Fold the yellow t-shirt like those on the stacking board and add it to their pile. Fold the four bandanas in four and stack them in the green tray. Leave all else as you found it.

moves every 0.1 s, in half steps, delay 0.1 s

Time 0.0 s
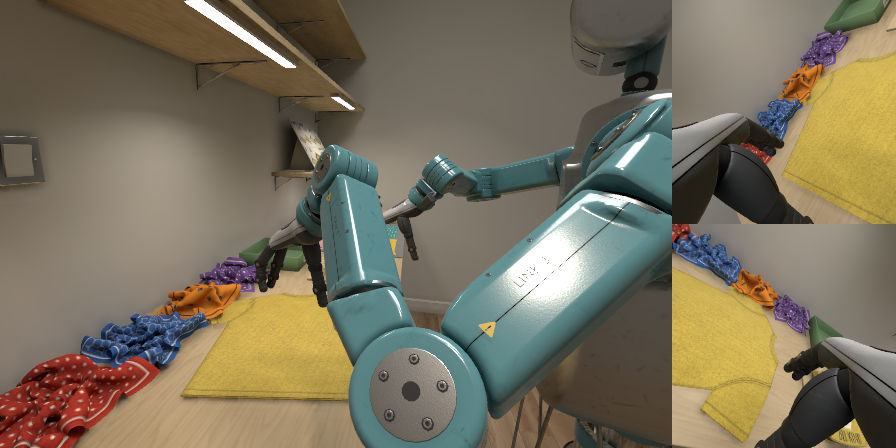C513 R533564443500600500416500555096t515488623i521606624m504606625e602526484 L481559374500600500584500445096t515512623i521394624m504394625e515549299

hold
R503498507
R506496516
R511492533499500498500
R515486549497498495500
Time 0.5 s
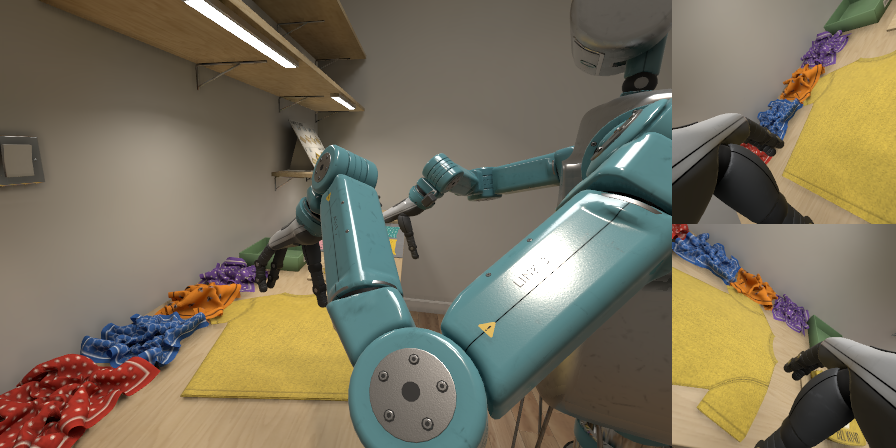C513 R534563445500600500416500555096t515488623i521606624m504606625e604526485 L481559373500600500584500445096t515512623i521394624m504394625e515549299

R522480565497498495500
R527478576497498495500
R527476585496500493500
R527476587496500493500
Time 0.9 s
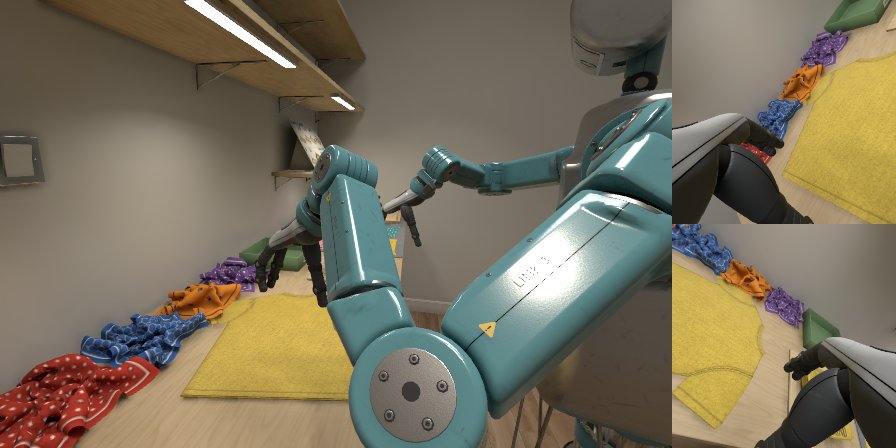C513 R538560457503600498416504554096t515488623i521606624m504606625e614522491 L481559374500600500584500445096t515512623i521394624m504394625e515549299

R529476587496498493500e563470521
R529476587497498495500
R529476587497498495500
R527478585497498493500
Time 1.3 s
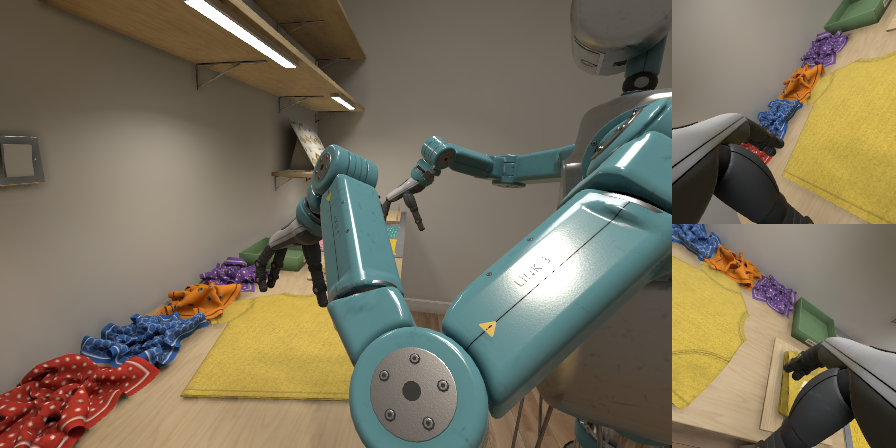C513 R545554477509599495416510553096t515488623i521606624m504606625e627517495 L481559374500600500584500445096t515512623i521394624m504394625e515549299

R527476585496500493500
R529476585496500493500
R529476587497498493500
R529476587497498493500
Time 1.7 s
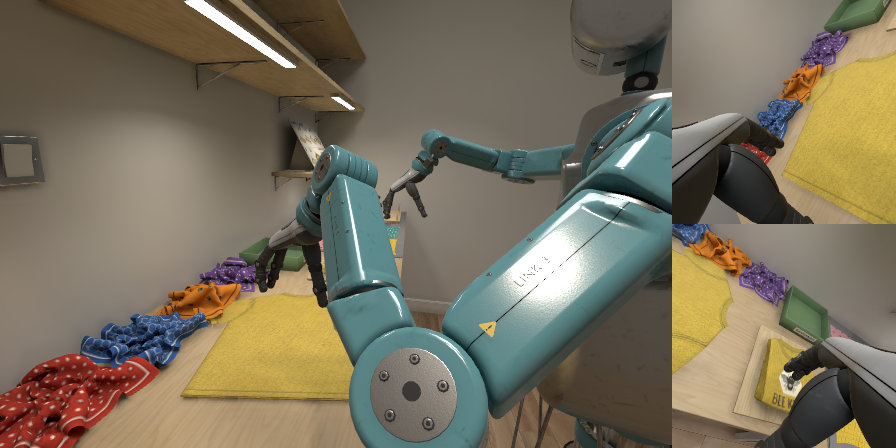C513 R551549495514599492416516551096t515488623i521606624m504606625e635513496 L481559373500600500584500445096t515512623i521394624m504394625e515549299

R529476587497498495500
R529476585496500493500
R527480578497500493500
R521482569497498495500
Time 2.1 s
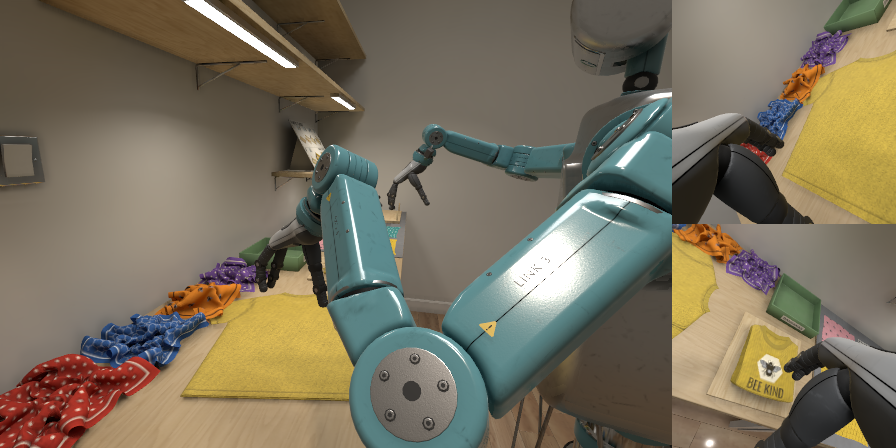C513 R557544513518598489416522550096t515488623i521606624m504606625e638511497 L481559374500600500584500445096t515512623i521394624m504394625e515549299

R516486553
R514490538499500498500e496486501
R508494520500500498500
hold
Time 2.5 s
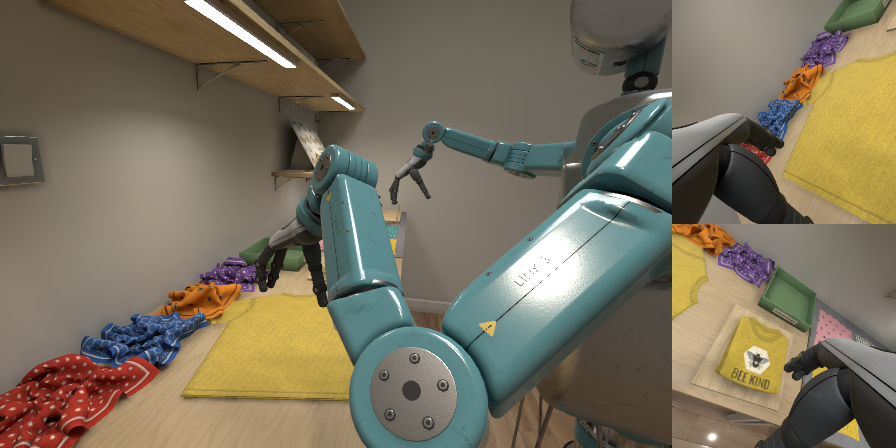C513 R561541523520597487416524549096t515488623i521606624m504606625e637509497 L481559374500600500584500445096t515512623i521394624m504394625e515549299

R500500502
R500500500
hold
B501500501
B504497509
B510493522
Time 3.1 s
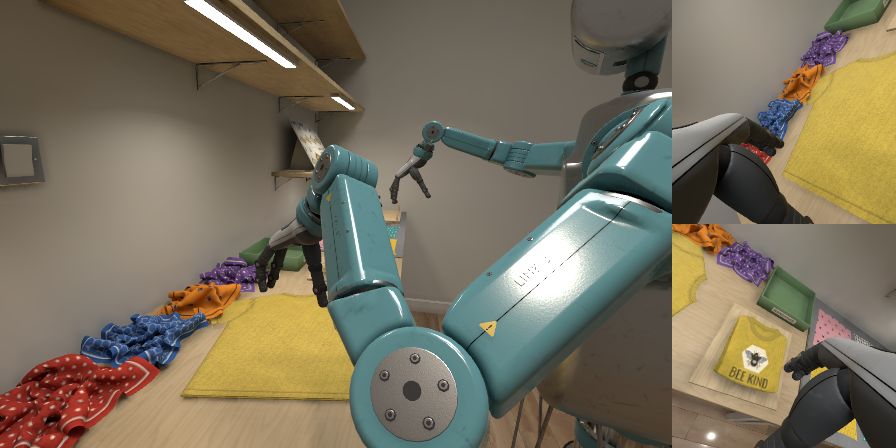C513 R561541523521597488416524549096t515488623i521606624m504606625e637508497 L481559373500600500584500445096t515512623i521394624m504394625e515549299

B518489536
B525486549
B530484559
B534482567
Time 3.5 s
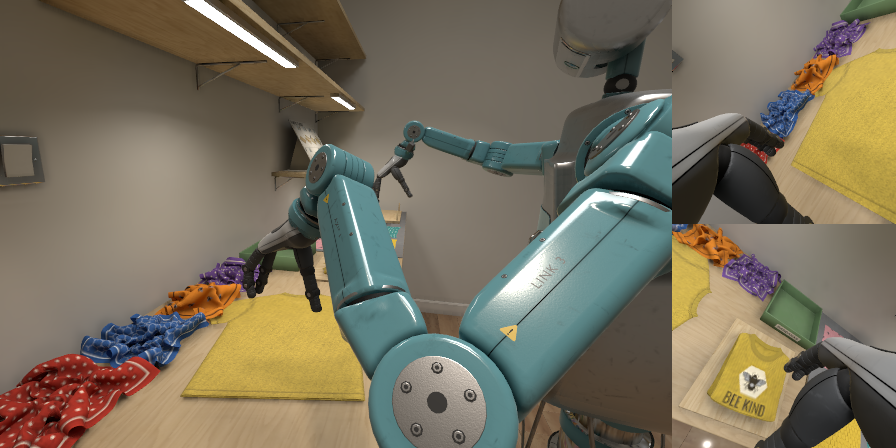C513 R541541524522597490412524540096t515488623i521606624m504606625e620508505 L477559367500600500589500454096t515512623i521394624m504394625e519549296

B536481571
B536481572
B535481569
B532482564
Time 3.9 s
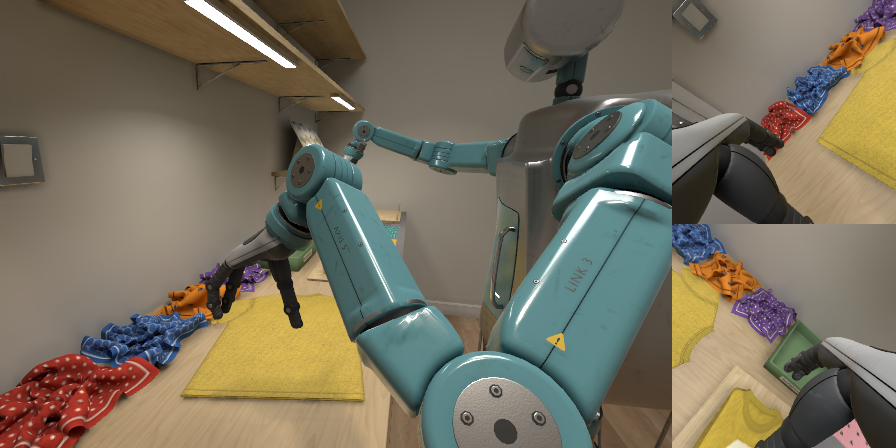C513 R499541519524597494405524521096t515488623i521606624m504606625e580508517 L470559352500600500596500474096t515512623i521394624m504394625e526549291

B528485556
B522488545
B516491532
B509495518
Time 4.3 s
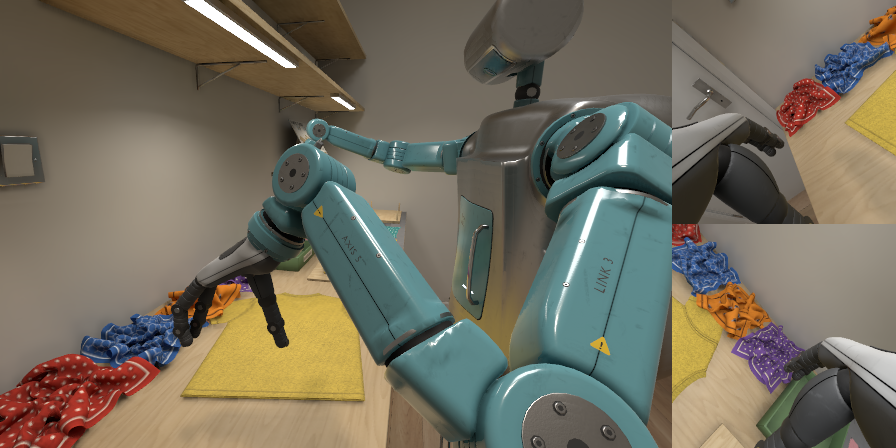C513 R467541508524597499403524504096t515488623i521606624m504606625e547508520 L467560339500600500600500491096t515512623i521394624m504394625e532549288

R502498500500500500500
hold
hold
R500502500
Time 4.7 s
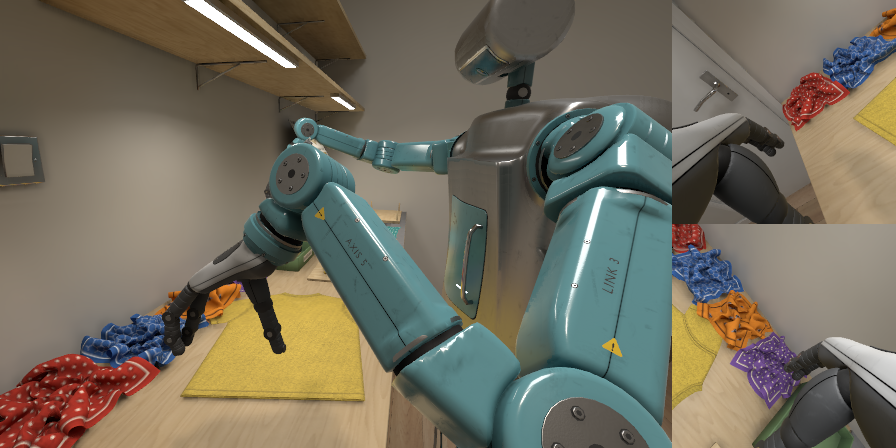C513 R461541505524597500403524501096t515488623i521606624m504606625e541508520 L467559336500600500600500494096t515512623i521394624m504394625e534549288

hold
hold
hold
R500496500 L500496500
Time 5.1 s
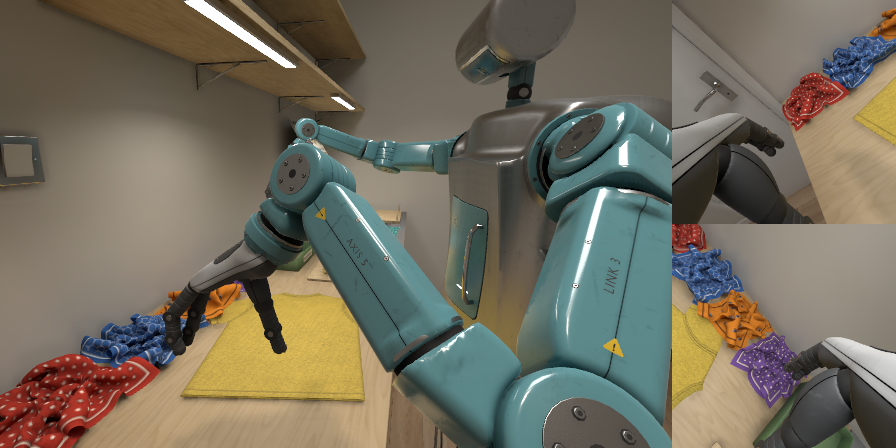C513 R461541505524597500403524501096t515488623i521606624m504606625e541508520 L467559336500600500600500494096t515512623i521394624m504394625e534549288

R500484500e497500495 L500484500e501486502
R502464500e495494488 L502466500e505470505
R502450499e494484484 L502450500e504458507
R502444500e492476484 L502444500e502454509
